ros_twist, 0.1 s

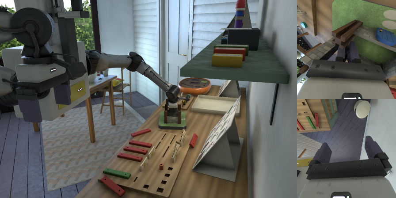R 312 -413 501, 0 0 -100, 0 -100 0, 94. L 410 668 70, -8 46 -88, 14 -87 -47, 11. Base. Camera 664 -821 690, -26 91 -34, 96 27 -2

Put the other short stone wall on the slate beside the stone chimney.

right_twist: {linear: {x: 0.000, y: 0.000, z: 0.000}, angular: {x: 0.00, y: 0.00, z: 0.00}}
right_gripper: {position: 0.094}
left_twist: {linear: {x: 0.005, y: 0.001, z: -0.007}, angular: {x: 0.00, y: 0.00, z: 0.00}}
left_gripper: {position: 0.009}
cmd_vel: {linear: {x: 0.000, y: 0.000}, angular: {z: 0.00}}
